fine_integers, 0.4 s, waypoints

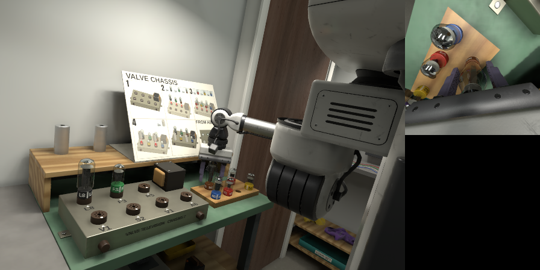R 595 -268 53, 1 0 -100, 78 62 0, 57. Base. Camera 142 474 385, 56 -80 -20, -79 -59 16
59501,-26762,5301,13643,28221,33,5671,0,0,0

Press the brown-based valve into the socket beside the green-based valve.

59507,-26769,5304,13634,28213,39,1937,-2,-4,0
